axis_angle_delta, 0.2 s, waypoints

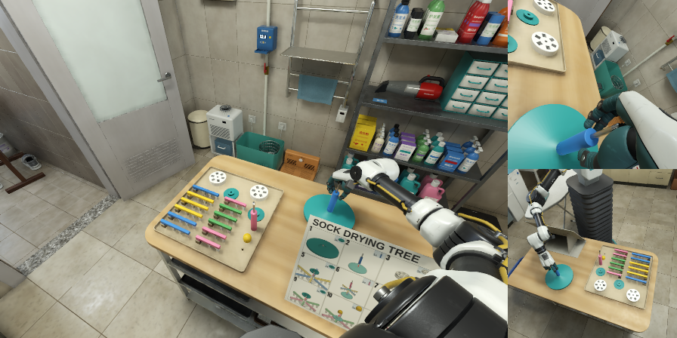R 403 -611 141, 0 0 -100, 100 -1 0, 26, tips 15 26 124, 24 68 125, 6 68 125, -10 41 62, -22 40 56. Base. Head -30 42. Camera 63 -49 790, 64 -37 -67, -50 -87 0

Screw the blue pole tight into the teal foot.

position: 0.0 0.0 0.1; rotation: 0.00 0.00 1.00 16.0; gripper: 2.8; thumb: 0.0 0.0 0.0; index: 0.0 0.0 0.0; middle: 0.0 -0.1 0.0; ring: 0.0 0.0 0.4; little: 0.1 0.0 0.4
base: 0.0 0.0 0.0
